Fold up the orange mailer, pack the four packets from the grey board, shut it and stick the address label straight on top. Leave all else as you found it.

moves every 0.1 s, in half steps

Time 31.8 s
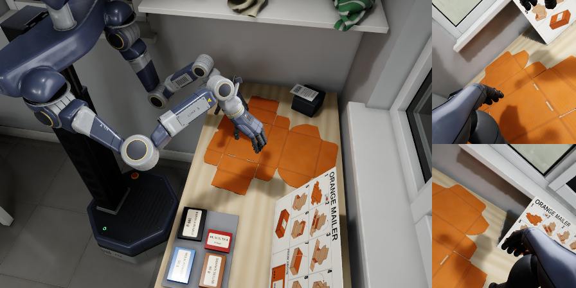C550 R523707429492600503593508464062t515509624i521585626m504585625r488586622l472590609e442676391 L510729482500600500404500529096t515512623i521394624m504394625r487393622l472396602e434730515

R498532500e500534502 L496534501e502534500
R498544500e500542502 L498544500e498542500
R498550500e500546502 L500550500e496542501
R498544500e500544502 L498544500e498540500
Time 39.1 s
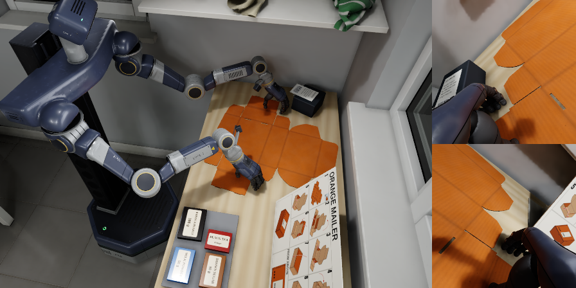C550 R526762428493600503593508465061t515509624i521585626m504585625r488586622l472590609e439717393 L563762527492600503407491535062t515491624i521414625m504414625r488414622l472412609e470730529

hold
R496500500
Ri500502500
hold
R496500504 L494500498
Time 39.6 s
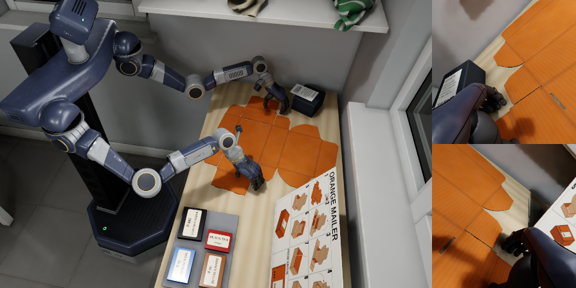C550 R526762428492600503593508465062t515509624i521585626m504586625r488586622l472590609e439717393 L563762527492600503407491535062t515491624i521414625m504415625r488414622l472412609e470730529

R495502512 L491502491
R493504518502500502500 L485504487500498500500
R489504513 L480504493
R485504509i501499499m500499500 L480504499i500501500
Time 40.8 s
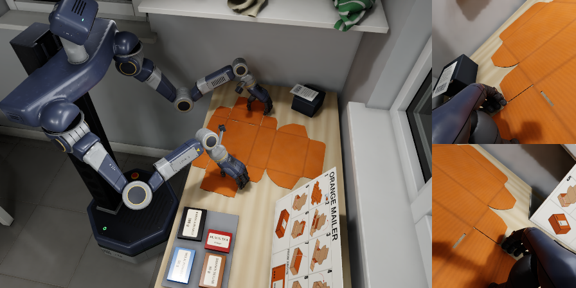C550 R510762429493600503595508469062t515509624i521586625m504586625r488586622l472590609e430724384 L542763525493600502405493530062t515491624i521415625m504414625r488414622l472412609e455748526

R435504487500494504500 L418504494500496502500i500501501m499501501
R433504487500494504500 L412504494500494502500
R431504487500494504500i500498501 L412502492500494504500
R433504487500494504500e456516471 L414504492500496504500i500502500m500502500
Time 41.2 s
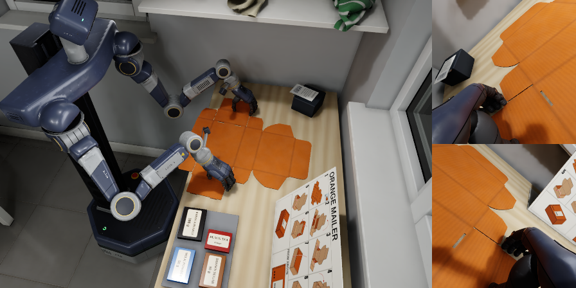C550 R496762426493600502596508473062t515509624i521586625m503586626r488586622l472590609e421729377 L524762523493600502404493526062t515491624i521414626m503414626r488414622l472412609e443756524

R437504489502494502500m500499500e458512475 L418504494502496504500
R441504490 L422504492500496504500m501502500
R443504490500496504500m501499500 L426504493500496504500
R447504490500494504500i500498499 L432504495500496504500m501501500
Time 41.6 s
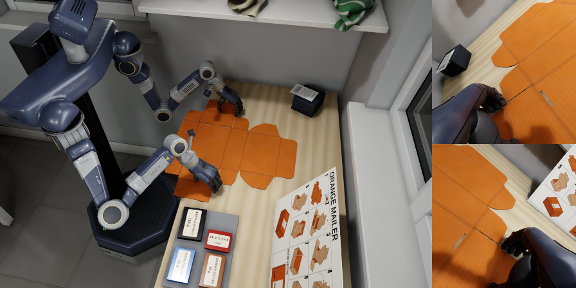C550 R484762424493600502597508477062t515509624i521586626m504585626r488586622l472590609e411732372 L507762522493600502403493523062t515491624i521415626m504415626r488414622l472412609e430761524

R454504493 L442504496500496504500
R464504493500498504500 L454504497
R476504496500498502500m499500500 L470504498i501502499
R484504497500498502500 L482504499m500499500
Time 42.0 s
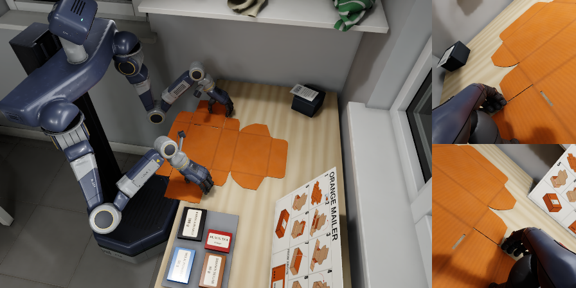C550 R477762423493600502597508479061t515509624i521584625m504586625r488586622l472590609e405734371 L498762521493600501402493521061t515491624i521415626m504415625r488414622l472412609e423763523

L490504499
R500502500i499500500 L500502502500498502500
R514496499 L515496509i500500501m500501500
R520480499e526478498 L523480516i499499500
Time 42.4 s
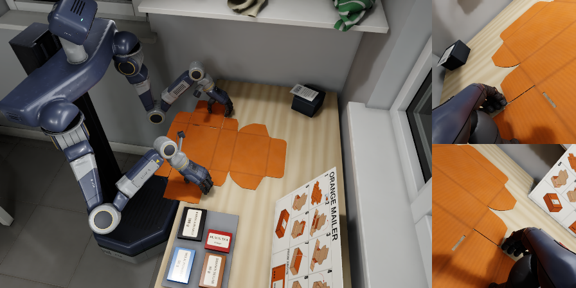C550 R477762422492600502597509479061t515509624i520584625m503585625r488586622l472590609e406734371 L498762522492600501402492520061t515491624i522416625m504415625r488414622l472412609e424763523

R510446499i500501500e531466492 L513446513i499499500
R498434498i501501500e527468492 L501434508
R494460498 L496460504i500499500
hold
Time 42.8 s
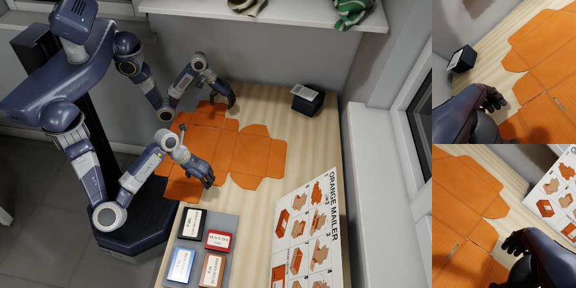C550 R478752422491600502597509479061t515509624i521585625m503585625r488586622l472590609e411728369 L500752524492600501402492520061t515491624i521415625m504415625r488414622l472412609e435760524

hold
hold
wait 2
L498500502
L500500502
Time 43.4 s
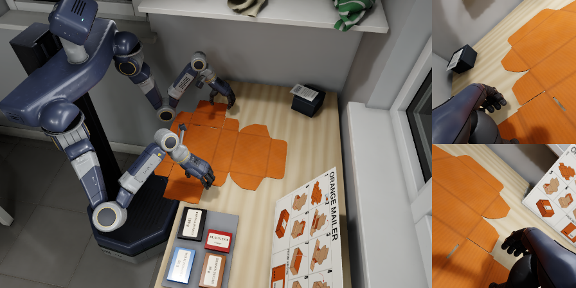C550 R478752422491600502597509479062t515509624i521585625m503585625r488586622l472590609e411728369 L500752524492600501402492520062t515491624i521415625m504415625r488414622l472412609e435760524

hold
L498500500
hold
hold
B494498502
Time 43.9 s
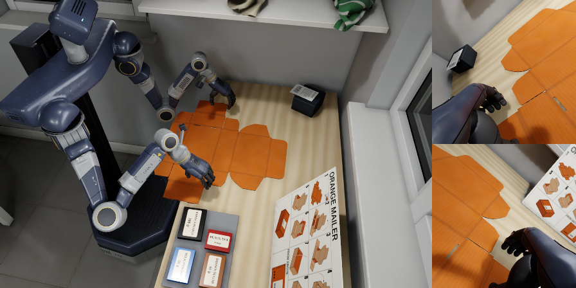C550 R478752422491600502597509479062t515509624i521585625m503585625r488586622l472590609e411728369 L500752524492600501402492520062t515491624i521415625m504415625r488414622l472412609e435760524

B482494506
B469490510
B457486513
B450483516
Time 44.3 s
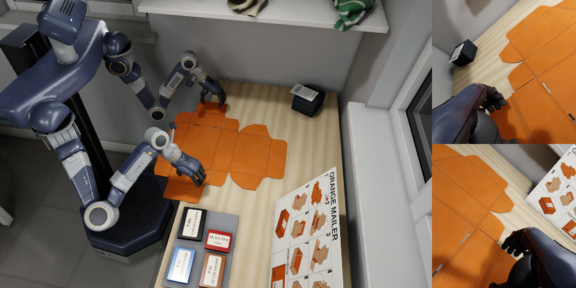C550 R467752425491600502598509482062t515509624i521585625m503585625r488586622l472590609e401728370 L486753527491600501402491517062t515491624i521415625m504415625r488414622l472412609e420760526

B447482517
B449483516
B455485514
B465489512
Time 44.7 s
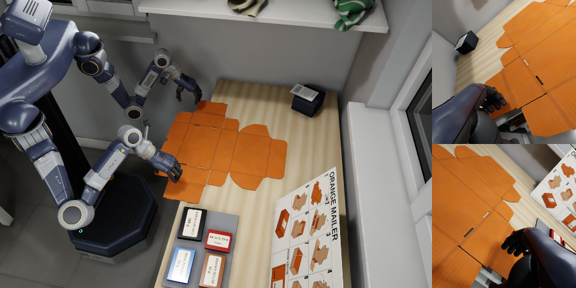C550 R445752428491600501599509487062t515509624i521585625m503585625r488586622l472590609e383728371 L459752532492600501401492512062t515491624i521415625m504415625r488414622l472412609e394760527

B477493508
hold
hold
hold
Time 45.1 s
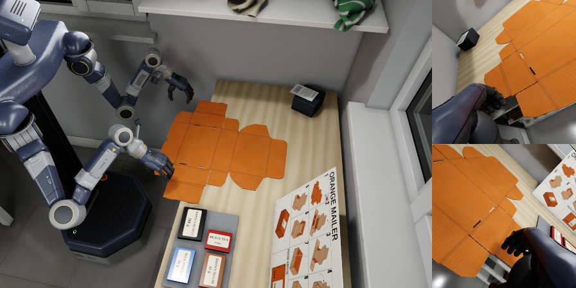C550 R440752429491600501599509488062t515509624i521585625m503585625r488586622l472590609e378728371 L452752533492600501401492511062t515491624i521415625m504415625r488414622l472412609e387760527

hold
hold
hold
hold
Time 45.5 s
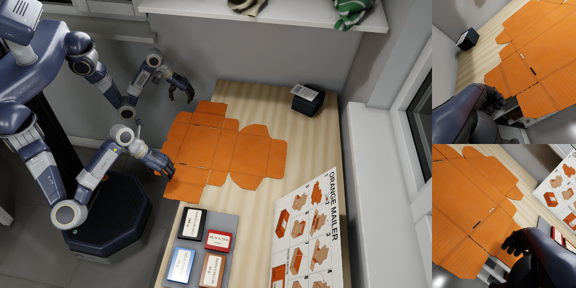C550 R440752430491600501599509488062t515509624i521585625m503585625r488586622l472590609e378728371 L452752533492600500401492511062t515491624i521415625m504415625r488414622l472412609e387760527

hold
E498500
E486500
E470500
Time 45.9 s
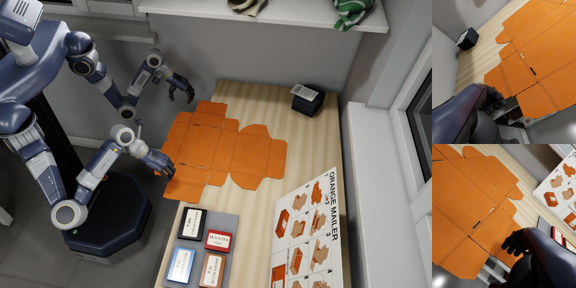C550 R440752430491600501599509488062t515509624i521585625m503585625r488586622l472590609e378728371 L453752533491600500401491511062t515491624i521415625m504415625r488414622l472412609e387760527

E462500
E471500
hold
hold
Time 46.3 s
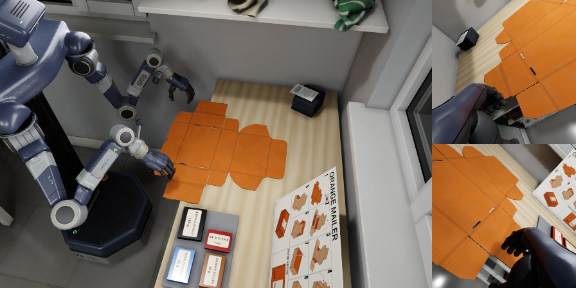C550 R440752429491600501599509488062t515509624i521585625m503585625r488586622l472590609e378728371 L452752533492600500401492511062t515491624i521415625m504415625r488414622l472412609e387760527

hold
hold
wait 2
R516496508498498492500 L524498480500516498500
R534494516498498482500 L550498458498530496500
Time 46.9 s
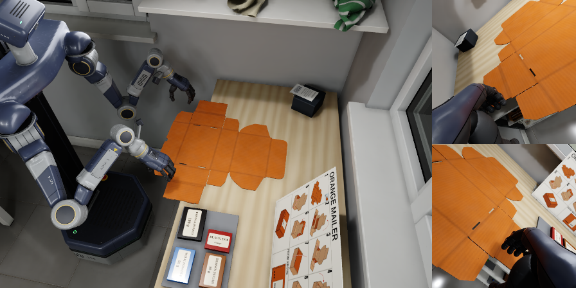C550 R442752430494600501599506489062t515509624i521585625m503585625r488586622l472590609e379728371 L455752531492600501402492516062t515491624i521415625m504415625r488414622l472412610e389759527

R540494518498498480500 L562500451498534496500
R540494518498498480500 L560500451498536496500
R538494518498498480500 L558498453498536496500
R536494520498498478500 L560498453498534496500
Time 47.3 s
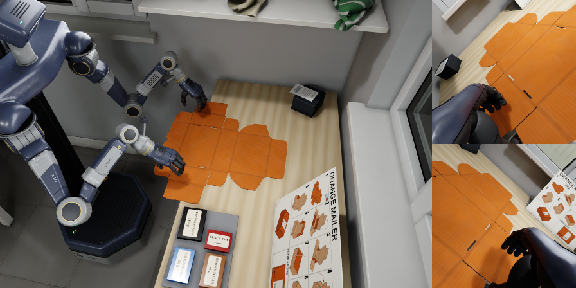C550 R452751434509600499599491490062t515509624i521585625m503585625r488586622l472590609e381728374 L469753520494600501409494542062t515491624i521415625m504415625r488414622l472412610e397755527

R532494520498498478500 L560498453498534496500
R524496522498496480500e506502506 L558498453498534494500
R496500530498494482500e496508504 L558500453498534494500
R466500536500494484500e486520504 L558500453498536496500
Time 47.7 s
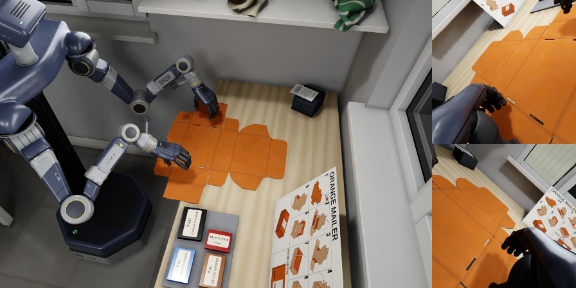C550 R457750440524597498597476494062t515509624i521585625m503585625r488586622l472590609e382730376 L483753510497600501424497564062t515491624i521415625m504415625r488414622l472412610e407748526

R454502540500492484500e484524504 L558498453498536496500
R454502540500492484500e486522506 L550498450496534494500
R456502540500492486500e488520508 L522504450498534496500
R454504540500492486500e488520510 L494510452500536498500
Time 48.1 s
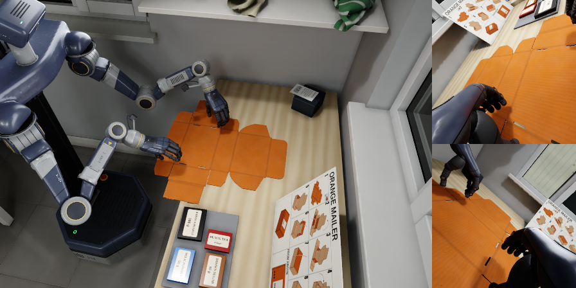C550 R448750449535594500594465499062t515509624i521585625m503585625r488586622l472590609e379735377 L493753499499600500444499583062t515491624i521415625m504415625r488414622l472412609e416740524

R454504540500492484500e488520512 L482512450498536498500
R456504540500494484500e492518514 L480512450498534498500
R462512540500492484500 L480512450500534500500
R470520540500492484500 L482512452500534500500
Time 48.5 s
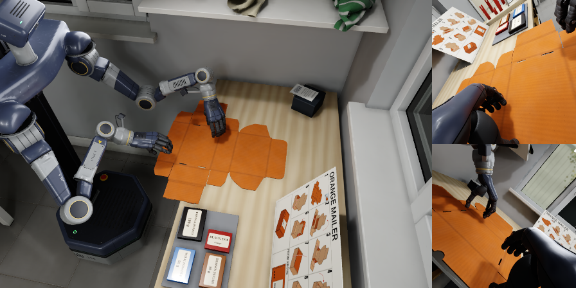C550 R439752458547588503588453505062t515509624i521585625m503585625r488586622l472590609e376739380 L489756487500600500469500595062t515491624i521415625m504415625r488414622l472412610e417738521

R478528538502492484500 L484516456500532500500
R484536536502490484500 L484522462500526500500
R490540526500492488500 L490528480500514500500
R494538516500494494500 L496530494
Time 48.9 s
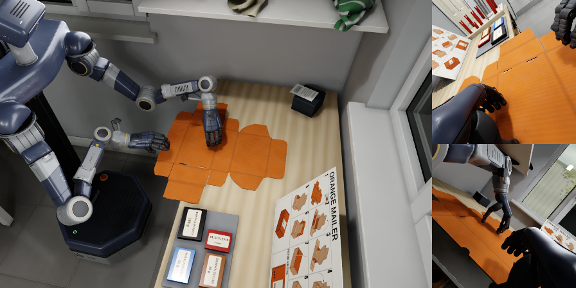C550 R435759465556582506582443510062t515509624i521585625m503585625r488586622l472590609e373743382 L487761480500600501487499599062t515491624i521415625m504415625r488414622l472412609e417737519

R500536510e498502500 L498528500
R506534504e502502502 L498528502
R524520502e506500504 L498530502
R540502500e512494504 L498530504500500502500i500499501m500498501
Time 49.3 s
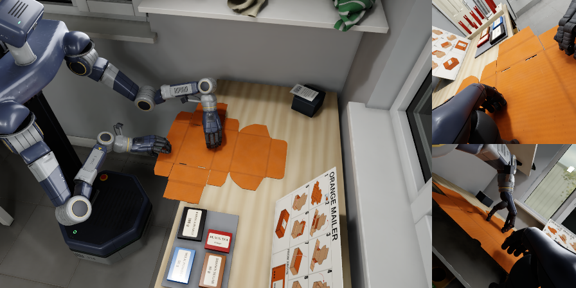C550 R437766467557582507581443511062t515509624i521585625m503585625r488586622l472590609e373743382 L487763479501600500487500599062t515492624i521415625m504416625r488414622l472412610e417738519

R534482498e516490502 L498530504
R518466498 Li500498501m499497501
R512460498 Lt499499501
R512460498 Lm499497501
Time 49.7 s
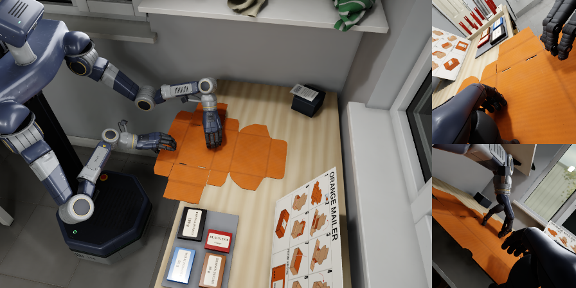C550 R442760466557582508581443511064t515506624i521585625m503585625r488586622l472590609e376741382 L487763479501600499488501599062t516492624i521416626m504415625r488414622l472412610e417738519

R518462496
R522464496t499504500 Li499497500
R528466494t499507500e520482498 Lm500497501
R532468492t499509501e522478496
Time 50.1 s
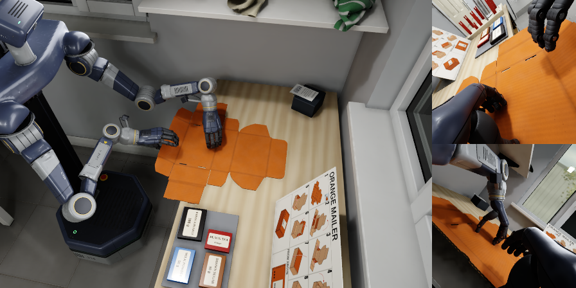C550 R446752466557582508581443511069t516501624i521585625m503585625r488586622l472590609e380738382 L487762479501600500487501599062t515492625i521415626m503415625r488414622l472412610e417738519

R536472490t499511501e518480496 Li500497500
R538476490t498512501e516482498
R538478492t498511500e516482498 Lt498500500
R540482490t498511500e514482498 Lm501497500
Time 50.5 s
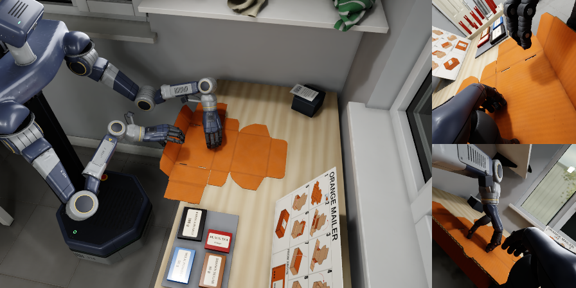C550 R453746464556582508582443511065t515505625i521585625m503585625r488586622l472590609e384734382 L487762479501600500487500599062t516492625i521415626m503415625r488414622l472412610e417738519

R544486488e512482496
R544490490t499510500e512484498
R544498490t499510500e510488498
R544502488e508490498
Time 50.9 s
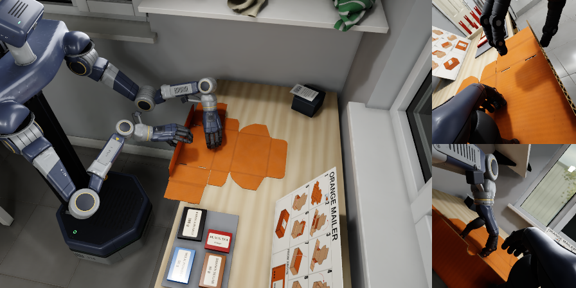C550 R462745462556582508582443511063t515507625i521585625m503585625r488586622l472590609e386731382 L487762479501600500487500599063t515492624i521415626m504413625r488414622l472412610e417738519

R542508488t499510499e506492500 Lm500499501
R542516490e504496502
R540520490t498508499e502500504
R534524490e500502504 Li500497499m500500501
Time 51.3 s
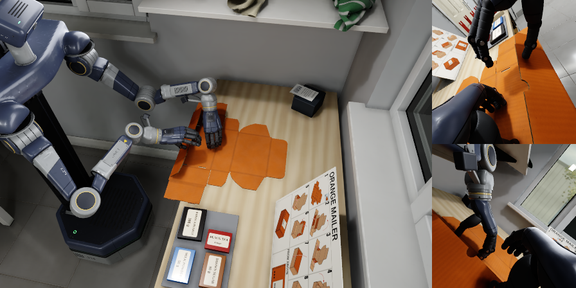C550 R470747460556582508582443511058t515512624i521585625m503585625r488586622l472590609e388730382 L487762479501600500487501599063t515492624i521415626m504413625r488414622l472412610e417738519

R522518492t498504500e500504502
Rt499503500e498504500 Lt498500500
Rt499502500 Lt498500500i500501500
Li500502501m501500501
Rt498501501
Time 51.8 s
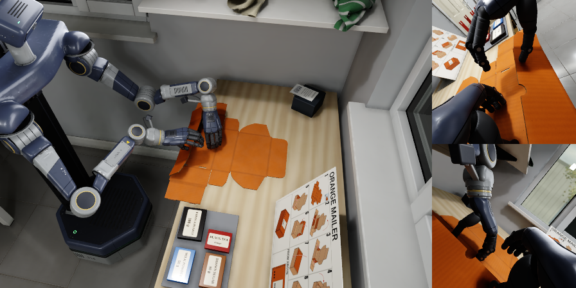C550 R472748460556582508582443511059t515511624i521585625m503585625r488586622l472590609e388729382 L487763479502600500487501599064t515492624i521413625m504414625r488414622l472412610e417738519

Lm501500501
Rt498500501 Li500501500
Rt498500500 Lm501501501
Rt498499500 Li500502500
hold
R504512496t498498500 Lt498499501
R484498500 Li501502500m502501501
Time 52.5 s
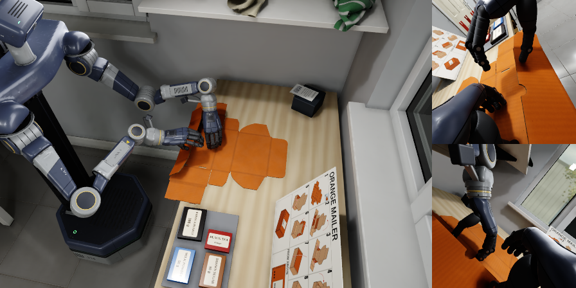C550 R471747460556582508582443511059t515512625i521585625m503585625r488586622l472590609e388729382 L487762479502600500487501599063t515493624i521414625m504414625r488414622l472412610e417738519

R458486504500498498500t498497500 Lt498498501
R442486509500496498500t498496500e484506488 Lt498498500
R436492511e486508492 Lt499497500i500502500m500501500
R434488501498506504500e490508496 Lt499492500i499504500m500502500
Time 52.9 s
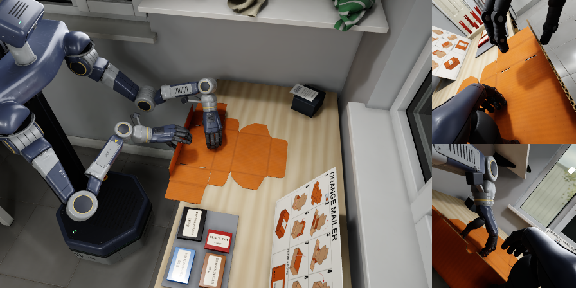C550 R458744461557582508581443511063t513507625i521585625m503585625r488586622l472590609e385731380 L487762479502600500487500599063t516493625i521415625m504415625r488414622l472412610e417738519

R436480485498512510500t500499500e494504498 Lt500487499i499507500m500504500
R436478465498518514500t501500500e494502494 Lt500488500i499506500m500503500
R436480447500522516500t502501500e488504492 Lt500490500
R433498439500526514500e476512486 Lt500492500i500504500m500502500
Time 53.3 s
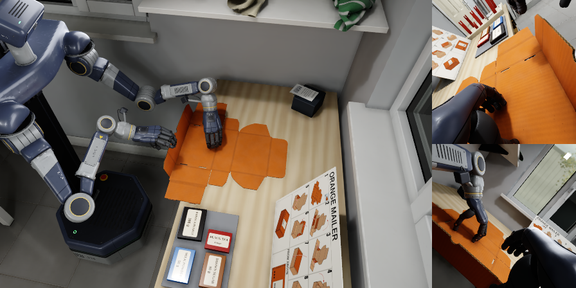C550 R444739452549587501587451499063t514508625i521585625m503585625r488586622l472590609e383732379 L487763479501600500487500599061t515492625i520415625m504416625r488414622l472412610e417738519

R429518435500526510500e460520484 Lt500494500i500503500m500501500
R429526433498526508500e452524480 Lt500496500i500502500
R435532437498526508500e450520480 Lt500497500i500501500m499500500
R460554462500516506500e450512478 Lm500499500
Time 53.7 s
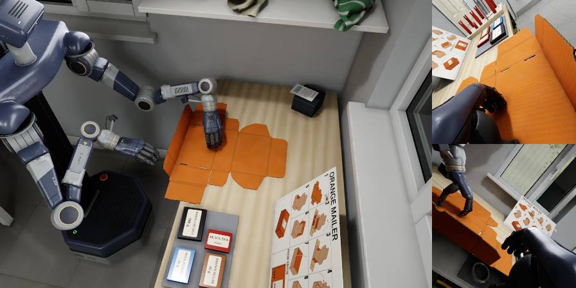C550 R429746438544589492588455483062t515508625i521585625m503585625r488586622l472590609e372737374 L487763479501600500487500599062t515492624i520415625m504416625r488414622l472412610e417738519

R490576486500506504500e458506480 Lt500498500
R512578498e474506490 Li501500500
R528564502e490506498
R546540500e504502504
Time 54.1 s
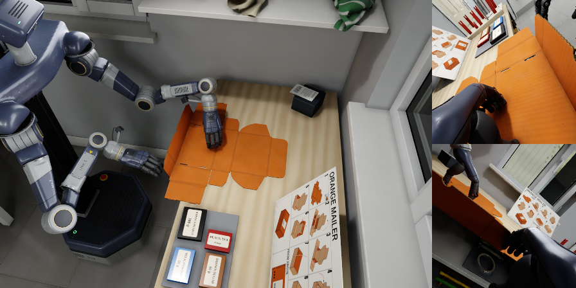C550 R432761437543590491588456482062t515508625i521585625m503585625r488586622l472590609e366738371 L487763479501600500487500599062t515492624i521415625m504416625r488414622l472412610e417738519

R560518499i500499501r500499500l501497500e516496506
R566504501500500502500t500501500m501500500l500499500e526494510
R566498507502500506500t500503500i500498500m501498500r500497500l500497500e536494516
R564494519504500516500t500506500i500497500l500498500e552490526 Lt500499501
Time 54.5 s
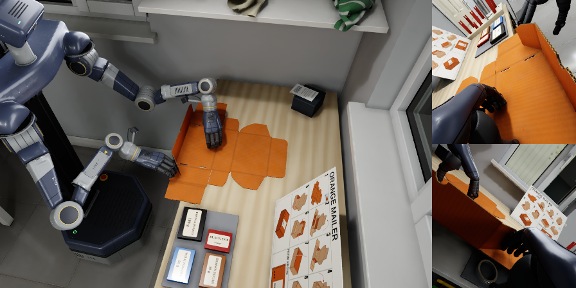C550 R447762438539592492590460481059t515509625i521582626m504584625r488585622l472587609e372737374 L487763479501600500487500599062t515492624i521415625m504416625r488414622l472412610e417738519

R558490533504500524500t501514499i500493499m500496499r500496500l500495500e566484539
R546486542506500530500t501523497i500488499m500492499e570478545
R532486548508500532500t501520497i500489499m500492499r500496500l500496500e566474547
R520488548506500530500t499494500i500503500m500498500
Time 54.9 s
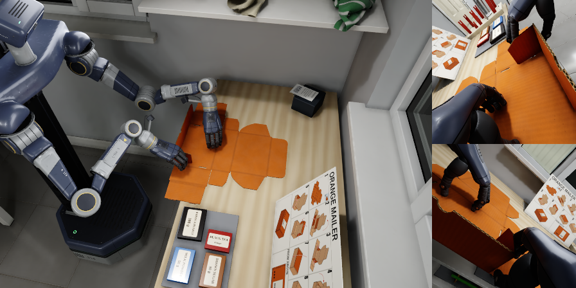C550 R455759447517599496596483479028t515530622i521570625m504576624r488581622l472582609e387732384 L487763479501600500487500599062t516492625i521415625m504416625r488414622l472412610e417738519

R512490544506498526500t499489502i500505501m500499501r500495500l500495500
R506492542506498522500t503488502i501506501
R500494534504500518500t501499501m500497501r500496500l500496500
R496498526502500510500t501504500i500498500m500500499r500494500l500495500
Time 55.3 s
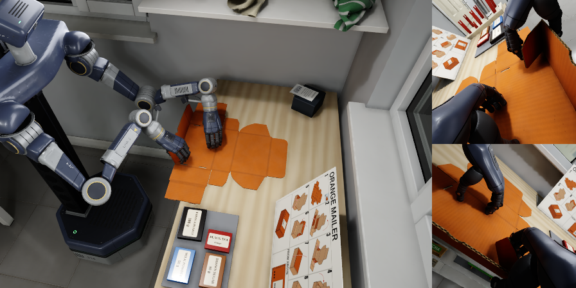C550 R455758456501600500598499480043t515518625i521577626m504575626r488576622l472578609e395729392 L487763479501600500487500599062t516492625i521415625m504416625r488414622l472412610e417737519

R496500518500500504500t501513498i500493499m500498499
R496500516t502522495i499488498m500496499
R494500516t502522494i500487498m500495499
R494500514i500490498
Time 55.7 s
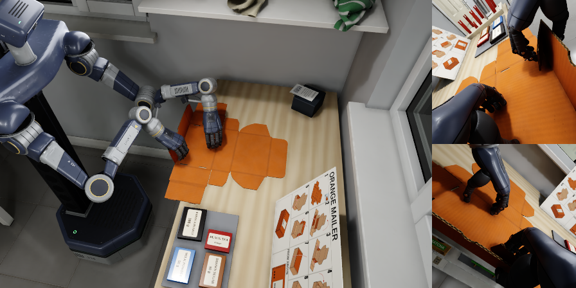C550 R453758459500600500598500480018t516536621i521566624m504571624r488571622l472574609e397728395 L487763479501600500487500599062t516492625i521415625m504416625r488414622l472412610e417738519

R496500510t502512496i500492498m500498499
R496500510t502510496i500493498m500498499
R496500510t502511495i500493497m500497499
Ri500494498
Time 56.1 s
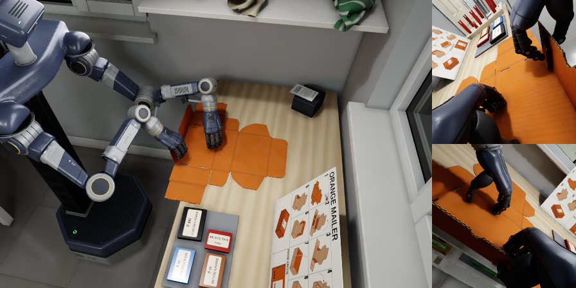C550 R452758460500600500598500479009t516542619i521563623m504569623r488571622l472574609e397729396 L487763479501600500487500599062t516492625i521415625m504416625r488414622l472412610e417738519

Rt502512496i500488497m500492500r500494500l500493500
R500496504t501507499i500490498m500494500r500493500l500492500
R500494502t501503499i500493498m500497500r500495500l500495500
R500494502t500501499i500498499m500503500r500502500l500503500
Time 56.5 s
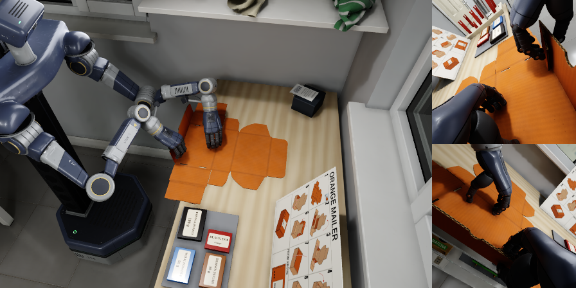C550 R452758460500600500598500480007t516541621i521563624m504563623r488565622l472567609e397729396 L487763479501600500487500599062t516492625i521415625m504416625r488414622l472412610e417738519

R500490500t500503498m500503500l500504500
R500474500t500503499i500500499m500503500r500505500l500505500e510482496
R500458498t500503499r500502500
R500448498t500501499i500501500m500503500r500503500l500503500
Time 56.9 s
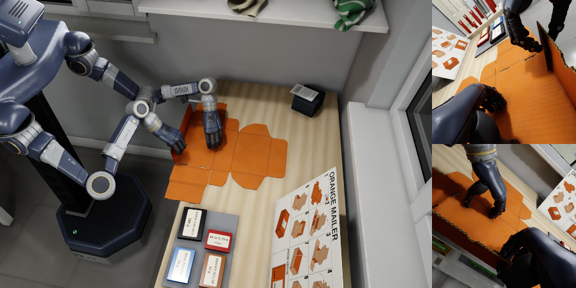C550 R452751460500600500598500480010t516540621i521564623m504567623r488570622l472573609e399725396 L487763479501600500487500599062t516492625i521415625m504415625r488414622l472412610e417738519

R502446496t500499499i500503500m500504500r500504500l500504500
R502444492t500484501i500512501m500510501r500509500l500508500
R502448490t500478503i500516502r500506500l500506500
R500470494i500510502m500506502
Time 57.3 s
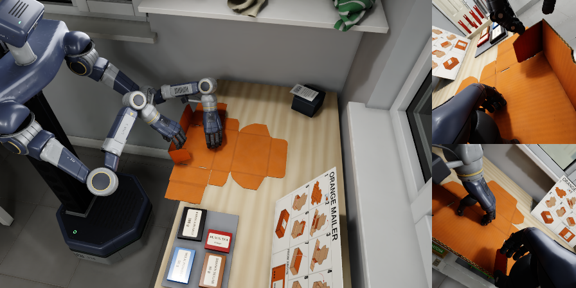C550 R452739458500600500598500480037t515524622i521577625m504576624r488578622l472580609e402720396 L487763479501600500487500599062t516492625i521415625m504415625r488414622l472412610e417738519

R500492498t500489502i500503501l501500500
Rt500496501
hold
hold
